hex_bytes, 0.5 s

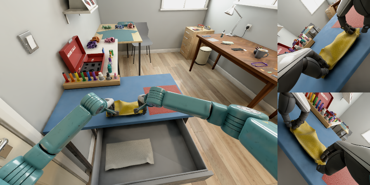R 22 514 421, 0 100 0, -31 0 95, 22, tips 15 28 124, 21 66 125, 4 65 125. L -153 520 399, 0 100 0, -4 0 -100, 0, tips 15 -42 123, 22 -55 125, 4 -54 124. Base. Head -8 42. Camera 1391, 0 67 74, 100 0 0

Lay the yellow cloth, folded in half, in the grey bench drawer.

80880F83F800800800E6B80287D7E17FF7967EC8017D57F9800800800800800800FFF800800800800800800800800800800800800800800
